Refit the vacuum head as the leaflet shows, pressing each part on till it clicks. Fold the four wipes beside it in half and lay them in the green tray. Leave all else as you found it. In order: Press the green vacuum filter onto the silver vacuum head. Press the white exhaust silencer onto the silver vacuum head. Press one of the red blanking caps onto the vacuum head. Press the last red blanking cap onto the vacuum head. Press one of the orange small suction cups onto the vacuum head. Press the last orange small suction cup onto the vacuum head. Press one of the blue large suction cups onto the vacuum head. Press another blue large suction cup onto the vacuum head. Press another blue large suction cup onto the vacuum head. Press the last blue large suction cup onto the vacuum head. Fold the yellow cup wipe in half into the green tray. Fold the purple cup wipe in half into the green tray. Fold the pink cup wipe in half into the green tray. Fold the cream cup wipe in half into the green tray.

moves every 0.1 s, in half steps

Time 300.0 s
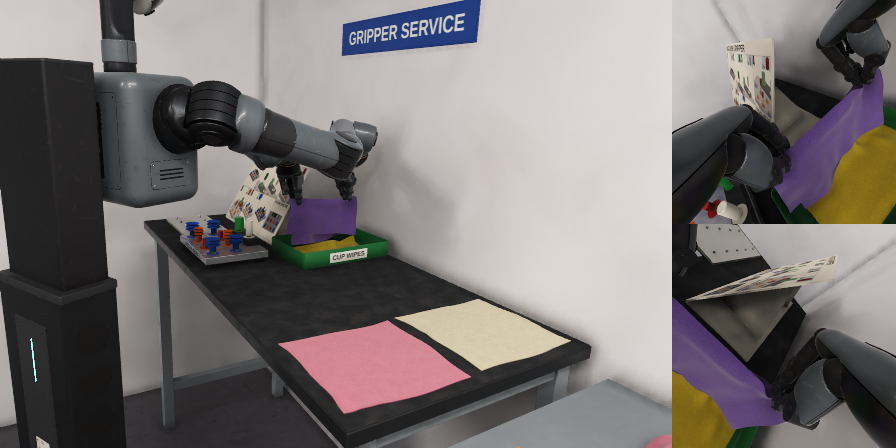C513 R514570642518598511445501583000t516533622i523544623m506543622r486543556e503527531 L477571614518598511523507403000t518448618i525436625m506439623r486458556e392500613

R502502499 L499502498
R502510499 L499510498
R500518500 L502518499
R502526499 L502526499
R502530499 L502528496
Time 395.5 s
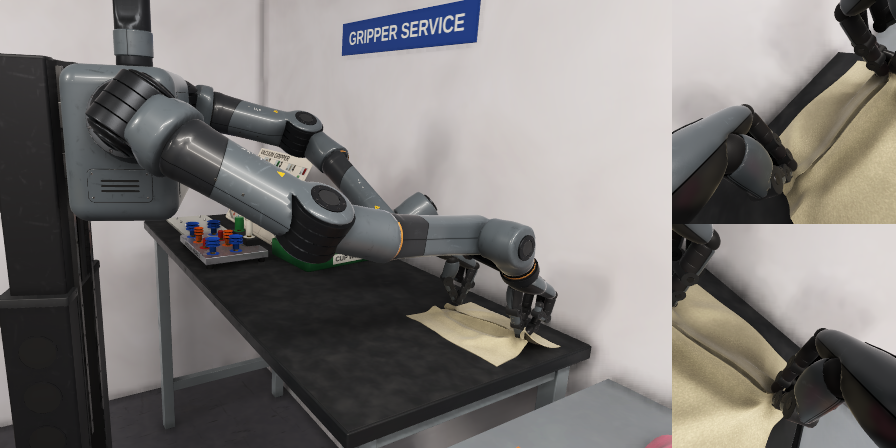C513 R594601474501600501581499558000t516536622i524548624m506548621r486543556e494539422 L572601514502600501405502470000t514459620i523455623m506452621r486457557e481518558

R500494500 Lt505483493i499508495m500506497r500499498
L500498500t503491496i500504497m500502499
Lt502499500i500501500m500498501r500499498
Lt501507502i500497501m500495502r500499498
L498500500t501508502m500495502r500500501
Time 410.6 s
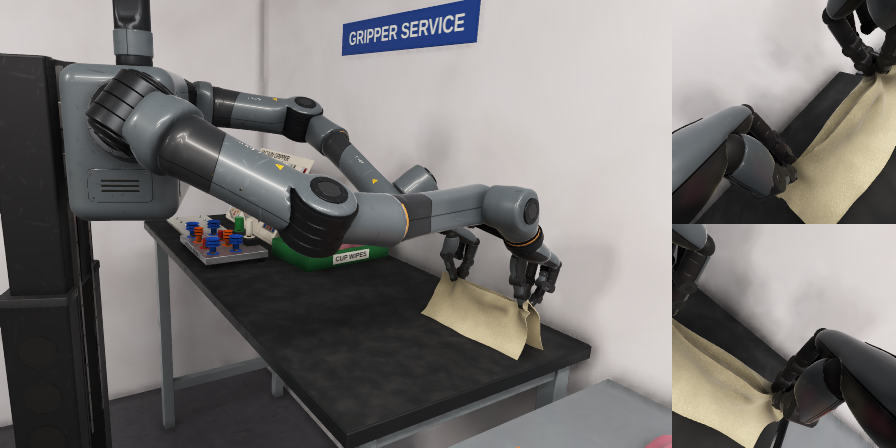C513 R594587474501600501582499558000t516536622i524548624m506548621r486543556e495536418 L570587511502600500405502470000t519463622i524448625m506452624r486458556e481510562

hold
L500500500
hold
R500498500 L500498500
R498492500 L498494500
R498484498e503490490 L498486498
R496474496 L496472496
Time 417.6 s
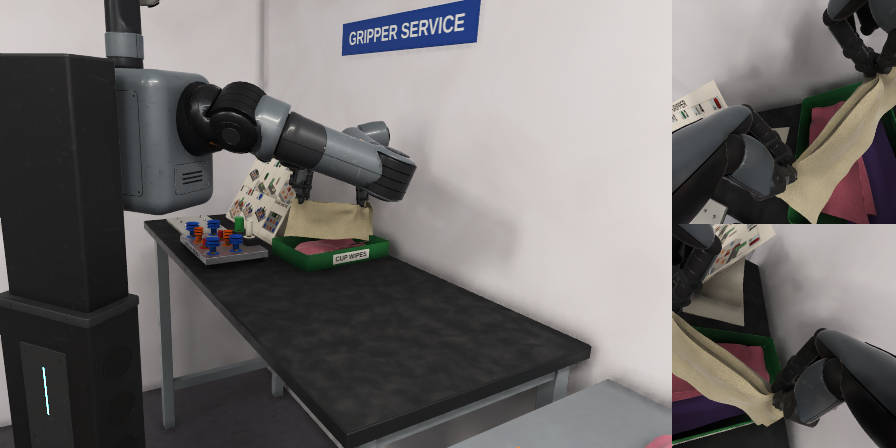C513 R524568605500600501504499600000t516536622i524548624m506548621r486543556e526531491 L480567610500600501464501407000t518463622i524448625m506452624r486458556e381498592

R498500513501494497500 L496500500501494497500
R495500524502488495500 L494500501502488495500
R491500533502482495500 L491500505502482495500
R488498539502480495500 L490502506502480495500
R489500541503480494500 L491502505502480495500
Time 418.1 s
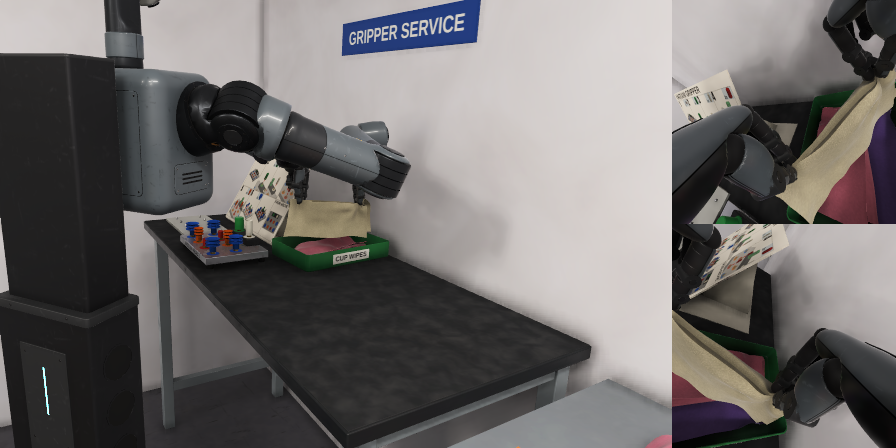C513 R522568613504600503490498599000t516536622i524548624m506548621r486543556e525531498 L478568611505600502477503403000t518463622i524448625m506452624r486458556e380499593

R488500539503478494500 L491502505502480495500
R487500537502478492500 L493500504502480495500
R488500539502480492500 L493500504502480495500
R486500540503480494500 L493500504502480495500
R483500539502478495500 L495502503502480495500
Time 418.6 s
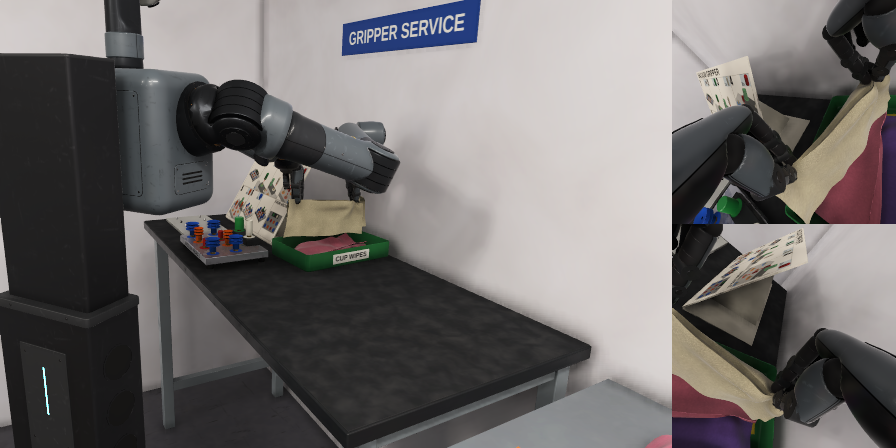C513 R519568624509599506470498595000t515536622i524548624m506548621r486543556e521530510 L476568613510599505496505400000t518463622i524448625m506452624r486458556e381501592

R483500539502478495500 L496502505503480494500e506502499
R483500539503480494500 L496500505503480494500
R484500537502480492500 L498500504502480495500
R484500537502480492500 L498502505502480495500
R482500538503480494500 L499500507502480495500
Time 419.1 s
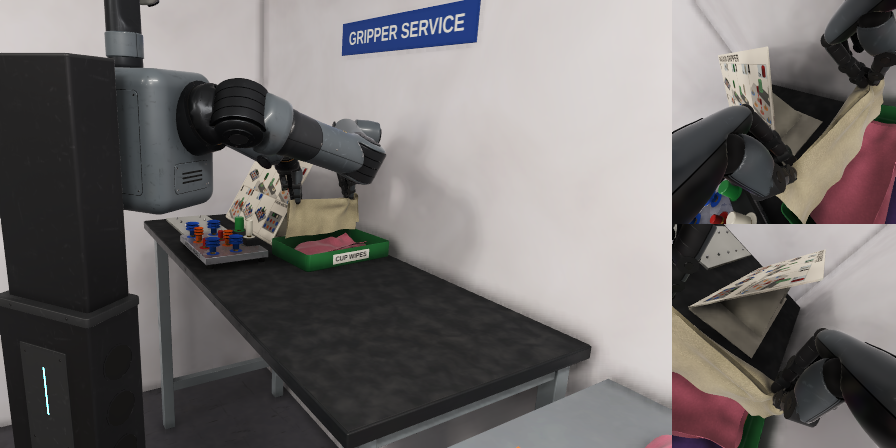C513 R515568635514599509451499587000t515536622i524548624m506549621r486543556e515528522 L476568614514599509515507401000t518463622i524448625m506452624r486458556e383503592

R481500536503480494500 L498500505502480495500
R482500533503482494500 L498500505502482495500
R486500524502486495500 L500500504502488496500
R492500514501490497500 L501500502501492497500
R497500506
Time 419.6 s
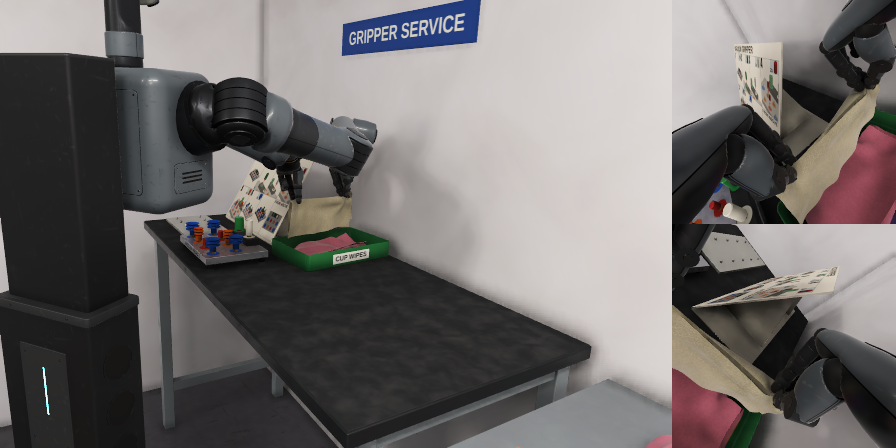C513 R511569642516598512440500580000t515537622i524548624m506549621r486543556e508525530 L476568616517598512528507404000t518463622i524448625m506452624r486458556e385504591

L500502500500498500500
R501504497 L499504498
R502510496 L501508497
R504516495 L504518495e502502496
R504522495e503508494 L505526493e510506497
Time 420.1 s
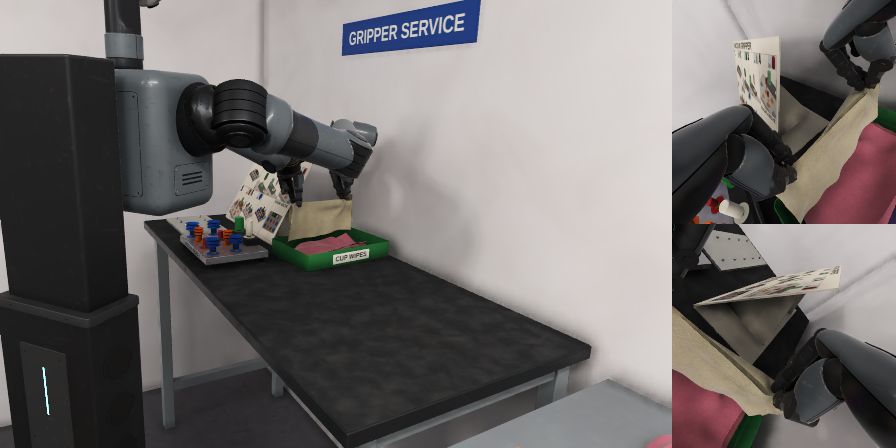C513 R512571641517598512440500580000t515537622i524548624m506549621r486543556e508526530 L476571615517598512528507404000t518463622i524448625m506452624r486458556e386505590

R507528492 L507526492
R508528491 L507526489
R508530486 L506528487
R509524488 L510526485
R512524484 L512524484
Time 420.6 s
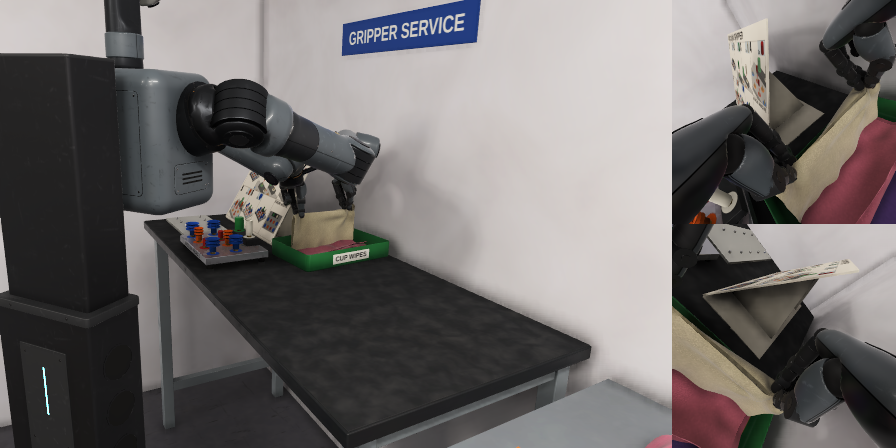C513 R514579638517598512440500580000t515537622i524548624m506549621r486543556e509529527 L479579612516598512528507404000t518463622i524448625m506452624r486458556e390509589

R513522483 L511522482
R514522480 L512522481
R512522481 L512522481
R512522481 L514522480
R514520480 L514520480
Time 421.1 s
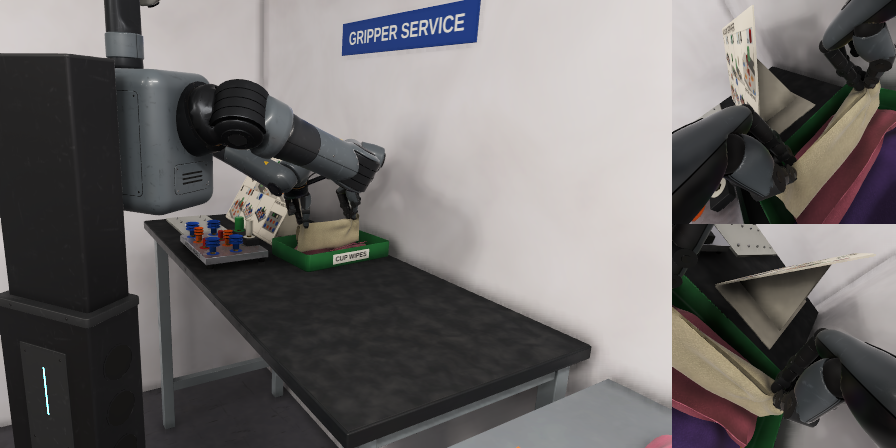C513 R518585633517598512440500580000t515537622i524548624m506549621r486543556e512532523 L482585607516598512528507404000t518463622i524448625m506452624r486458556e394513586

R515520482 L512520481
R514520480 L513520479e518506487
R514520480 L514520480i498521490
R514520480 L514520480
R514520480 L514522480
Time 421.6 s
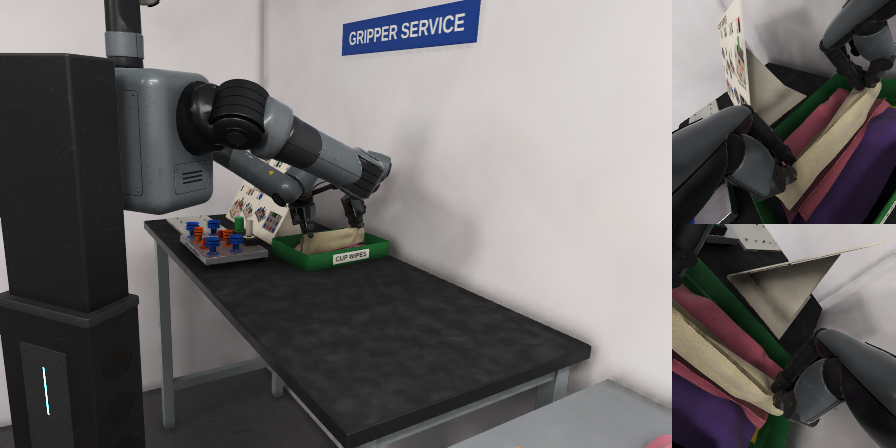C513 R521590628516598512440500580000t515537622i524548624m506549621r486543556e514535518 L486590602516598512528507404000t518463622i524448625m506452624r486458556e399516582

R515520482 L514520480
R515520482 L513518479
R514520480 L513518479
R514520480 L514520480
R515516482 L512518481
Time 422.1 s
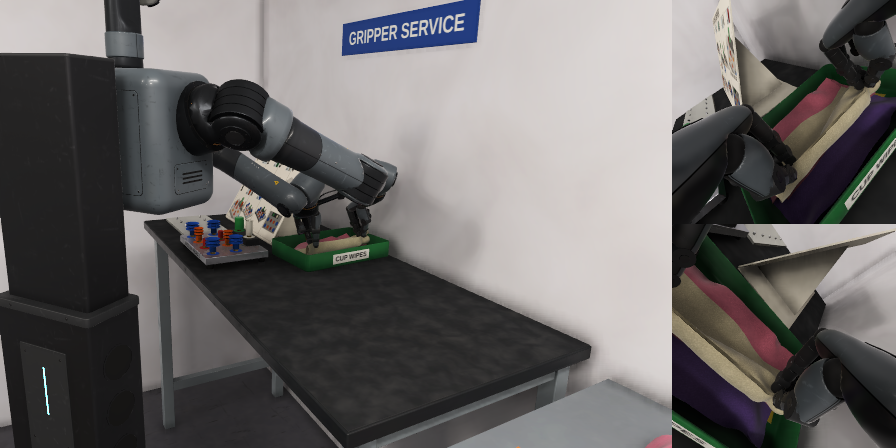C513 R525596623516598512440500580000t515537622i524548624m506549621r486543556e515537514 L490596596517598512528507404000t518463622i524448625m506452624r486458556e403521577

R511512487 L508512486
R505508493 L505508493
R501504497 L502504496
hold
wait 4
Rt505524490i499486493m500494497r500500501 Lt503473488i499518492m500513491r500500501
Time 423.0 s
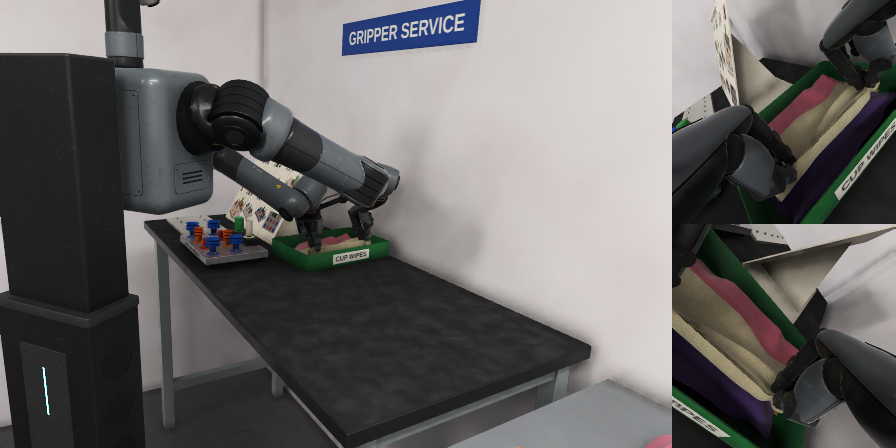C513 R527598621516598512440500580000t515537622i524548624m506549621r486543556e516538512 L491597595517598512528507404000t518463622i524448625m506452624r486458556e405522575

Rt503509497i500503500m500506501r500499505 Lt501489496i500501499m500498497r500501504
R502500499t502491501i502518501m500519503r500497507 Lt499508501i501487500m500481501r500503507
Rt501484502i502521501m500522503r500499505 Lt499516501i502482500m500477501r500501506
Rt501481503i502518500m500518502r500500506 Lt499520502i502482500m500478501r500500506
Rt500490502i501511500m500508501r500500505 Lt499512501i501489499m500490500r500500504
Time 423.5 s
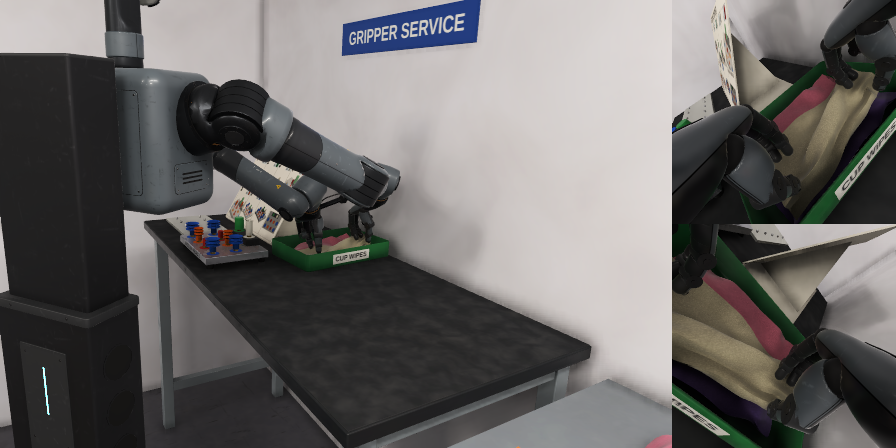C513 R527598621516598512440500580028t517524623i525568625m506570624r487541563e516538512 L491597595517598512528507404028t517475623i525432625m506430625r487459564e405522576

Rt500497500 Lt500504500m500498499
Ri500502500 Lm500501500
Lt500499500
hold
R499498498
L499498498
R502498499
